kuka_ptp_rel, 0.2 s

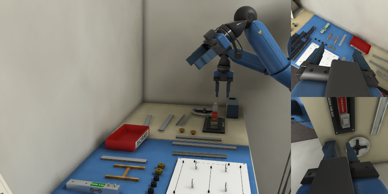R joints -1 2 107 0 -109 -96, 445 -214 130, 0 -1 -100, 99 11 0, 42. L joints 26 2 140 0 -93 0, 479 409 362, 68 33 -66, 44 -90 0, 94. Torso joints 830. Base. Camera 268 1574 497, 31 -93 -21, -95 -31 0

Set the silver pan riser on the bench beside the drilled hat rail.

R: PTP_REL {A1 -6.14, A2 2.76, A3 -3.24, A4 0.08, A5 0.21, A6 6.16}
